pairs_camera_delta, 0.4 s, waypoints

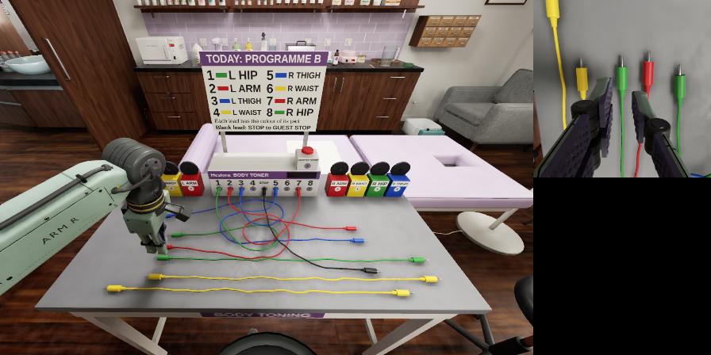R -265 162 489, -17 76 62, 2 -63 78, 18. Base. Head 0 39. Camera 512, 0 -78 -63

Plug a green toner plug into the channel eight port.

position x=+0 y=+44 z=+37 rotation rx=+0.0 ry=-0.3 rz=-0.3
